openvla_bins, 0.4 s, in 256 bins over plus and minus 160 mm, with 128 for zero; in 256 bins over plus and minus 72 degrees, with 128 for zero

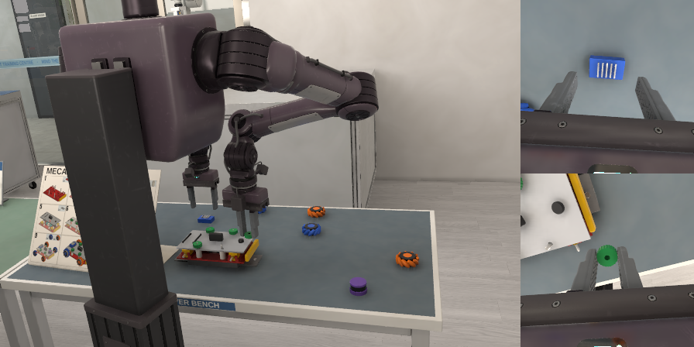R -29 152 1304, 9 94 32, 87 8 -48, 24. L -188 105 1682, 8 94 32, -94 -3 34, 70. Base. Camera 1482, -9 -94 -32

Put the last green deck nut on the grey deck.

71 122 159 125 106 120 1 128 130 129 127 128 127 163 128 128 128
